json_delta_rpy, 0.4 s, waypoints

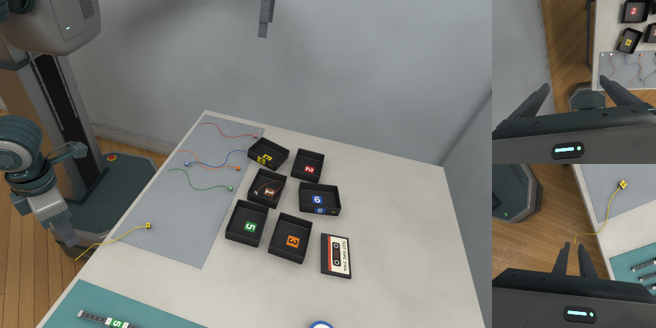R 376 -562 818, 0 1 -100, 79 -62 -1, 22. L 683 105 1084, 0 0 -100, 0 -100 0, 128. Camera 779 -852 1397, -9 72 -69, 98 19 7

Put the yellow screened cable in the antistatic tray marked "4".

{"right": {"position": {"x": -11.4, "y": -0.8, "z": -32.0}, "rotation": {"roll": -10.5, "pitch": -25.0, "yaw": 0.9}}, "left": {"position": {"x": -0.3, "y": 0.1, "z": 0.2}, "rotation": {"roll": 0.0, "pitch": -0.1, "yaw": 0.0}}}
